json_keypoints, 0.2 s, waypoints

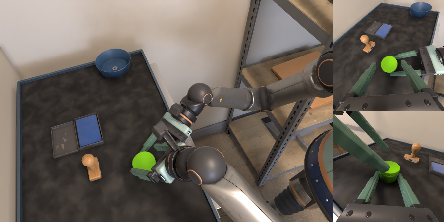R 534 -273 13, 81 42 -41, 46 -89 1, 52. L 539 -249 74, 37 -60 -71, -85 -53 0, 74. Camera 568 70 665, -16 -59 -79, -94 33 -5
{"right": {"points": [436.9, -322.9, 62.5, 517.5, -241.0, 12.7, 550.6, -305.0, 13.1]}, "left": {"points": [494.2, -177.5, 159.4, 498.7, -273.9, 73.9, 578.7, -224.5, 74.1]}}

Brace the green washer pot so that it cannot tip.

{"right": {"points": [437.8, -322.2, 61.6, 520.8, -244.9, 11.7, 549.3, -300.0, 12.2]}, "left": {"points": [497.9, -192.0, 140.2, 502.6, -288.4, 54.8, 582.5, -239.0, 55.2]}}
